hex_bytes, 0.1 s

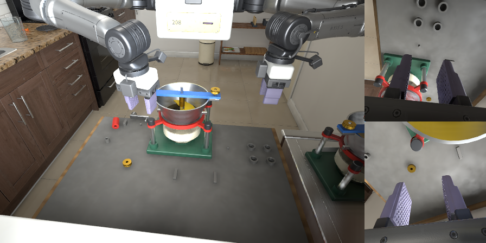R -108 321 495, 5 100 8, 93 -2 -38, 46. L 242 313 529, 0 100 0, -10 0 -99, 38. Base. Camera 549, 0 61 79, 100 0 0

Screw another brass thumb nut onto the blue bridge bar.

75674788A80B7E779882380080080080080080097A800800800
